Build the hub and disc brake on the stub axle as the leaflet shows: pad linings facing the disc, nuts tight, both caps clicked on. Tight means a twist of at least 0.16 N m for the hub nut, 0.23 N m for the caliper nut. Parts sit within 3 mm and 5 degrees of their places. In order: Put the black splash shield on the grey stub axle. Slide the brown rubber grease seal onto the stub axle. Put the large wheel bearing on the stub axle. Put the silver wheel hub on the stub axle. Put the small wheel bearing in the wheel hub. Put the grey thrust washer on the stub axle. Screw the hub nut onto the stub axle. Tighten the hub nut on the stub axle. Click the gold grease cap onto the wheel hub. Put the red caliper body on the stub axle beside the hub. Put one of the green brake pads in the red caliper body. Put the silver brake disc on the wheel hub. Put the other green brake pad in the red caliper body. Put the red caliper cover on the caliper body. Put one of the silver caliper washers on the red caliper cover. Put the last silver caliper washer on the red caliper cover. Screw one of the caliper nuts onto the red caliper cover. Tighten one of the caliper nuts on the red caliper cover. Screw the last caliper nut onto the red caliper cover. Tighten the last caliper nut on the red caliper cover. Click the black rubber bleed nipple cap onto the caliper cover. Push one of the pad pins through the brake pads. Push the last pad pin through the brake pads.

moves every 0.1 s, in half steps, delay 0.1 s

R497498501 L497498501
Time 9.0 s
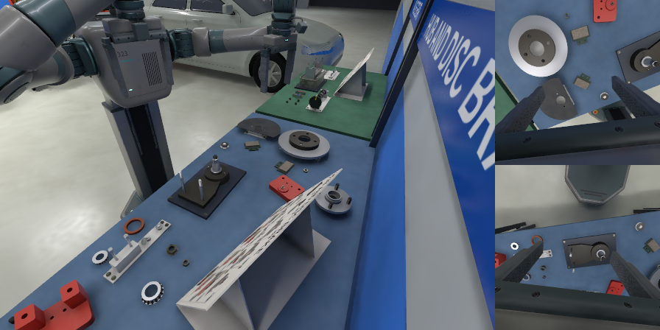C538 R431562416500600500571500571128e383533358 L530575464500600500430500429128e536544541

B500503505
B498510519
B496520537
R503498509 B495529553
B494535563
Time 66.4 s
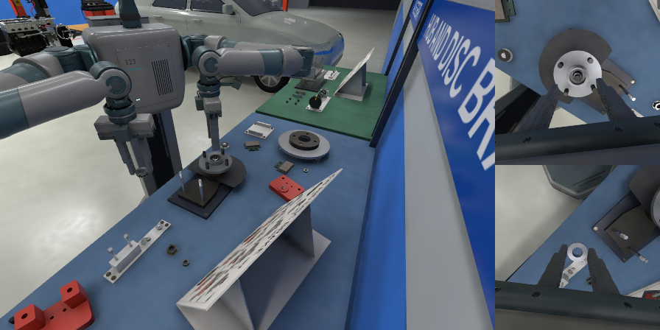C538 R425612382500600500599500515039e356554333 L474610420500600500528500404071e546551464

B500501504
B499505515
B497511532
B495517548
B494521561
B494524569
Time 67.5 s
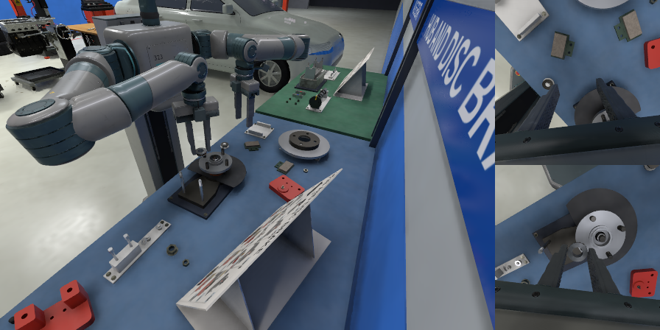C538 R469611414500600500588500548039e424554346 L503610467500600500559500419071e555551535

B498508522
hold
hold
hold
hold
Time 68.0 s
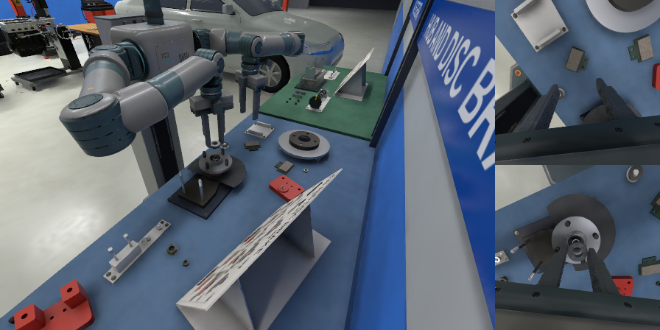C538 R475612420500600500585500552039e431554349 L505610475500600500563500422071e554551543

hold
hold
hold
hold
R496516499
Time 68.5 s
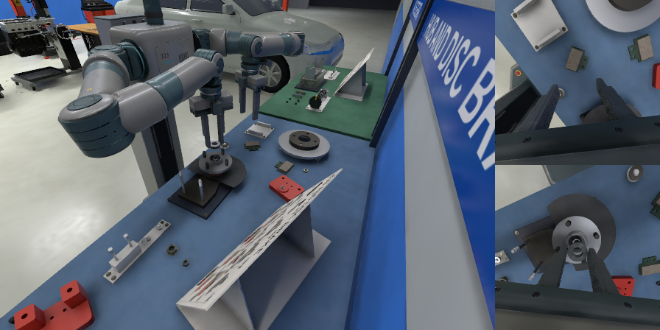C538 R475612420500600500585500552039e430554349 L505610475500600500563500422071e554551543

R496532499
R494544498
R496540499
R497526501
hold
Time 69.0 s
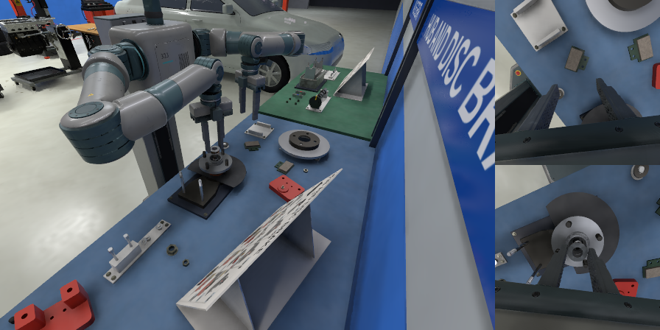C538 R474618420500600500585500552039e429559349 L505610475500600500563500422071e554551543

hold
R499500502
hold
hold
R497498501
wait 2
R499500504
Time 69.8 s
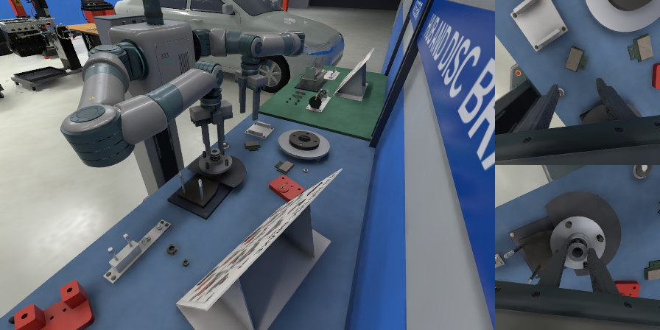C538 R474619420500600500585500552039e429560349 L505610475500600500563500422071e554551543

R501504503
R501508503
R499512502
R499512502
R499514502
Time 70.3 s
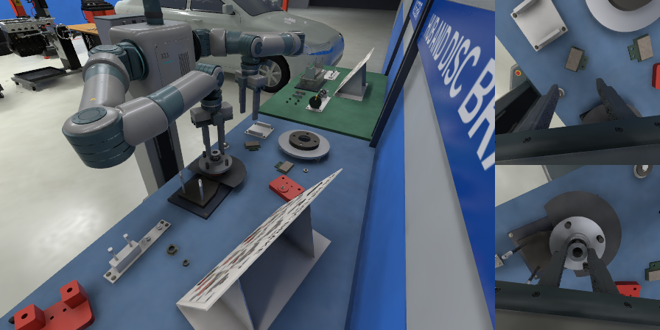C538 R475621420500600500585500552039e429561349 L505610475500600500563500422071e554551543

R497514501
R497514501
R497514501
R499514502
R499514502
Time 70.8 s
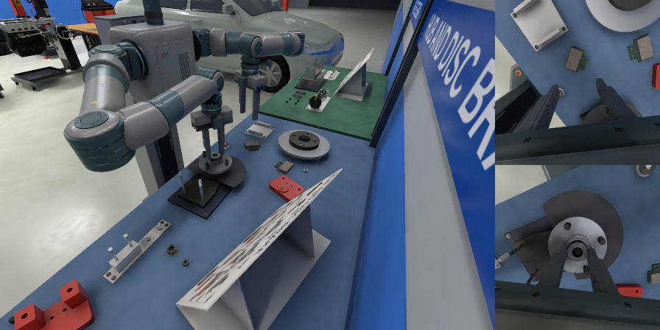C538 R475624420500600500585500552039e429563349 L505610475500600500563500422071e554551543

R499512502
hold
hold
hold
R499500502500500500514
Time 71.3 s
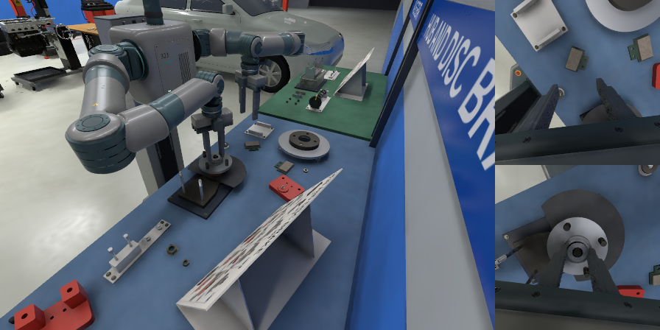C538 R475626420500600500585500552039e429564349 L505610475500600500563500422071e554551543

hold
hold
hold
R497494503 L501498504
R497476503 L517498514
R499458510 L540498527
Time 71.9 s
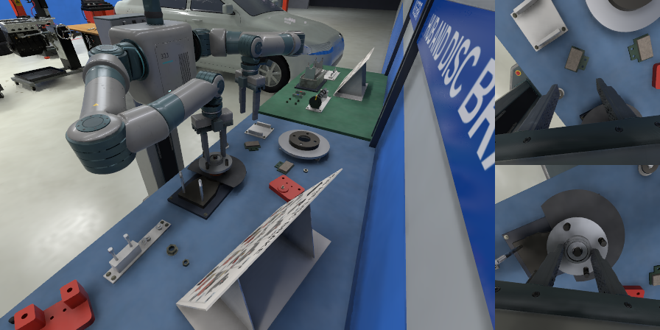C538 R475625420500600500585500552053e429564349 L506610475500600500563500422071e554551544

R500450540500496500500 L568498544
R501458576500492500500e577472535 L590498560
R503482610500488500500e612486558 L606500569
R505506631500484500500 L611500573
R504528640500482500500 L602500568
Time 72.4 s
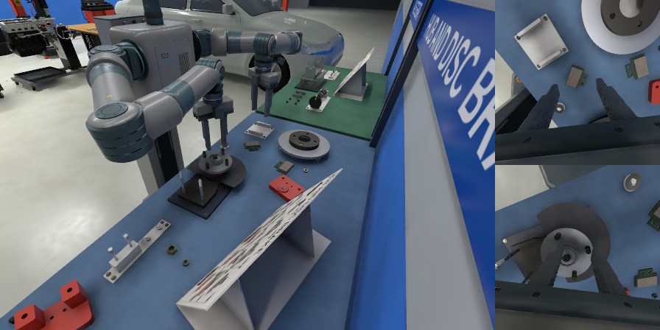C538 R475619433500600500582500557053e444560356 L523610485500600500563500422071e554553563

R503540644500480500500 L588498559
R502546641500480500500 L568498544
R502550641500480500500 L549498532
R500552634502482501500 L529498520
R500552626503484499500
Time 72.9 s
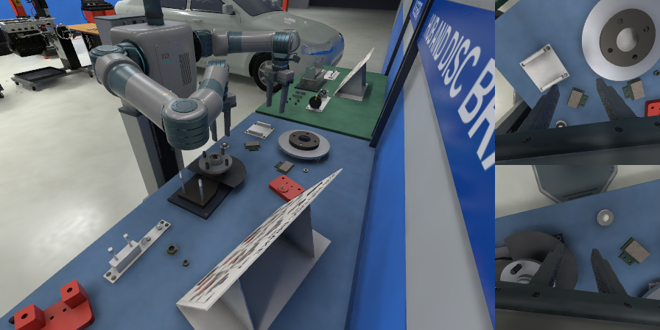C538 R477628461500600499574501567053e470568378 L537610494500600500563500422071e552554576

R500550607503486499500
R500546586503490499500
R500542559501492498500
R497536535
R497526516
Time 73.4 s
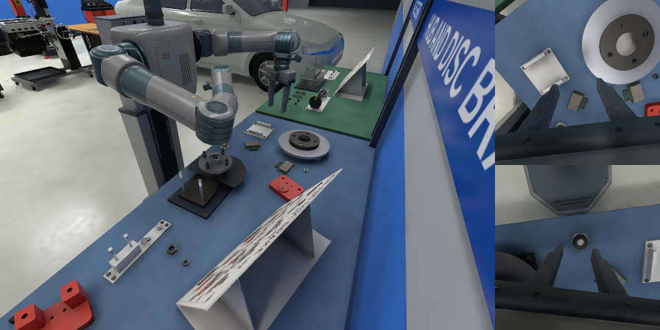C538 R478638477500600499569500572053e480576394 L537610494500600500563500422071e552554576

hold
hold
hold
R498498499
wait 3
R497498497 L496498499
L497498497
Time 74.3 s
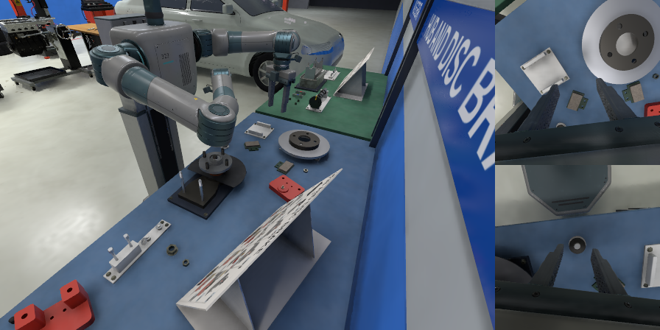C538 R478639478500600500569500572053e480578394 L537610494500600500563500422071e552554577

R497500497
R497500497
L496498499
hold
hold
hold
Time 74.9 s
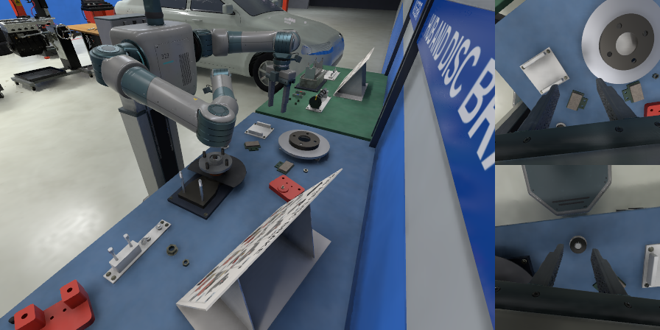C538 R477640478500600500569500572053e480578394 L537610494500600500563500422071e552554576

R498510499500514500500
R497524501502530501500
R497538501502542501500
R497542501500544500500
R498540499500532500500
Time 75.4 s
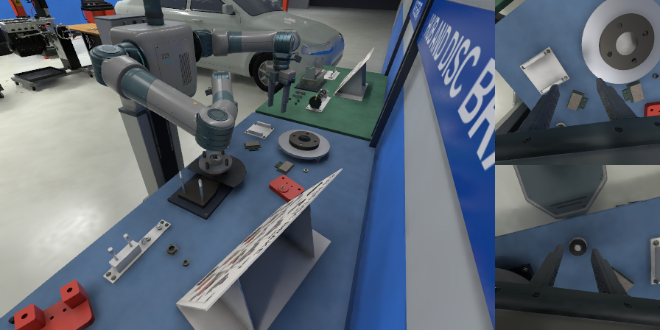C538 R478644478500600500581500559053e478583394 L537610494500600500563500422071e552554576

R498536499
R498524499
hold
hold
hold
